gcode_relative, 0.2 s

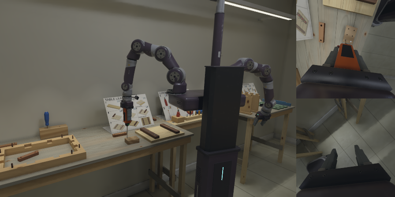R 141 -632 896, 45 -12 -88, -26 -96 0, 55. L 267 448 1004, 0 -1 -100, -97 -24 0, 46. Base. Camera -1053 763 1414, 92 -33 -20, -33 -94 2

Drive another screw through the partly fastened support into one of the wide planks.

T2 G91 G1 X-0.5 Y0.4 Z5.2 A0.0 B0.0 C0.0 S36.4
